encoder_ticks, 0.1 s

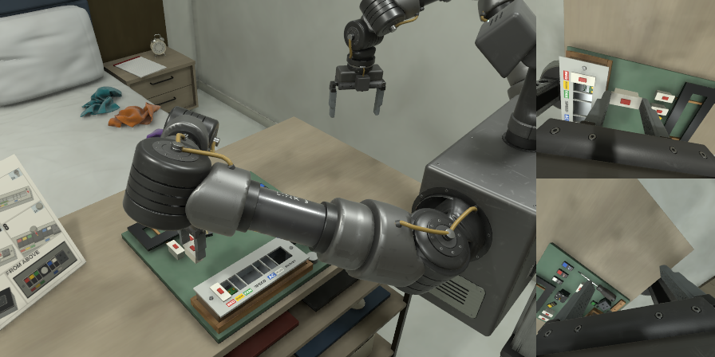R joints 137 19 -130 105 -58 37 -151, 510 -189 251, 0 0 -100, -62 -78 0, 110. L joints 119 45 -123 105 -73 15 -128, 511 365 134, 1 0 -100, 100 -7 1, 49. Torso joints 686. Base. Camera -124 779 848, 57 -58 -59, -71 -70 0
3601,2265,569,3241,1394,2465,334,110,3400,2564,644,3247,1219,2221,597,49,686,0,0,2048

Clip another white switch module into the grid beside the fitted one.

3601,2264,569,3241,1394,2465,334,110,3439,2610,647,3407,1214,2205,705,39,686,0,0,2048
